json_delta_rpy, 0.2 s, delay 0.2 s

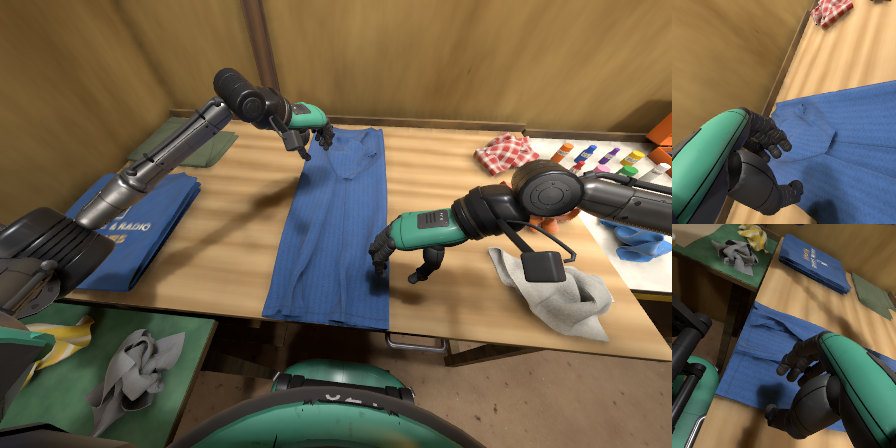R 310 -75 921, -19 8 -98, 18 98 4, 36, tips 15 21 124, 21 72 125, 4 73 125, -13 73 122, -28 75 109. L 593 108 955, 27 0 -96, -68 70 -19, 36, tips 15 -22 124, 21 -72 125, 4 -72 125, -13 -73 122, -28 -75 109. Base. Head 6 46. Camera 141 11 1281, 59 7 -80, 10 -99 -1

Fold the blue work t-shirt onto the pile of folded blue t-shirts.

{"right": {"position": {"x": -0.3, "y": -0.2, "z": 0.1}, "grip": 0.37}, "left": {"position": {"x": -0.4, "y": -0.2, "z": 0.2}}, "base": {"forward": -41.8, "left": -22.9, "turn_left": 0.0}}
